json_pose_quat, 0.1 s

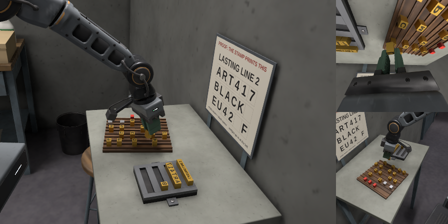R 546 196 945, 26 14 -96, -54 84 -2, 15. Camera 512 -533 1369, 9 89 -45, 99 -6 8
{"arm": {"position": [0.546, 0.196, 0.945], "rotation": [0.145, -0.278, 0.949, 0.031], "gripper": 0.015}}

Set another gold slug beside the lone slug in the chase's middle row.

{"arm": {"position": [0.550, 0.176, 0.945], "rotation": [0.130, -0.360, 0.923, 0.041], "gripper": 0.000}}
